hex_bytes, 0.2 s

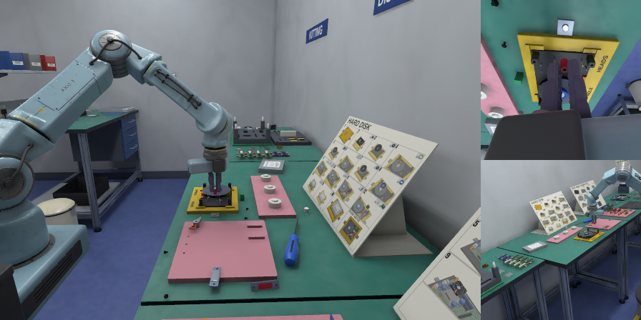R -70 312 770, 0 100 0, -95 0 -32, 8. Base. Camera 1219, 0 29 96, 100 0 0

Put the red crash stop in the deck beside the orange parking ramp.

6448EE89D7F98037A1FFF800800800
